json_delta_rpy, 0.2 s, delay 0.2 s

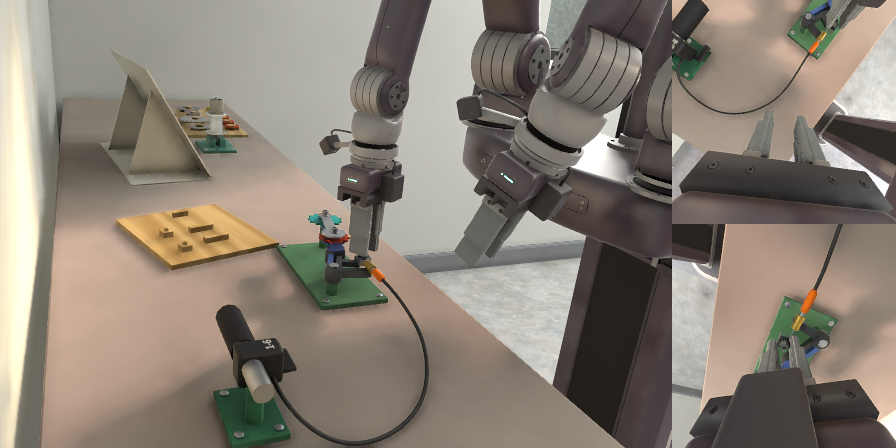R 347 -77 74, 1 0 -100, 83 56 1, 18. L 316 159 163, 18 -34 -92, -89 -46 0, 30. Base. Camera 718 709 419, -36 -87 -34, -93 35 7

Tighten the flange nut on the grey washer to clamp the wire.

{"right": {"position": {"x": -0.3, "y": -0.5, "z": 0.3}, "rotation": {"roll": 0.1, "pitch": 0.0, "yaw": 3.7}}}
